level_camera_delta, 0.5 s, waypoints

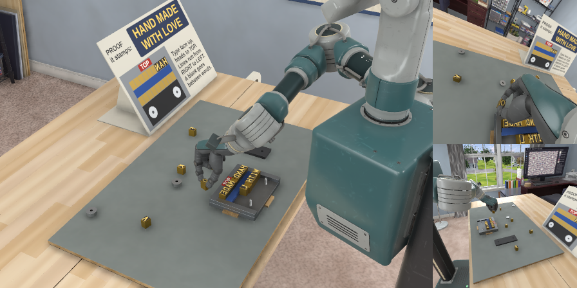R -30 795 977, -17 98 -10, -65 -3 76, 6, tips 15 31 124, 16 60 125, 7 44 64, -10 43 57, -22 41 52. Camera 885, 0 58 82, 100 0 0

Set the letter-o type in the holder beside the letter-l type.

R583521503501461500494t501506499i501494498m500500500r500499500l500500500
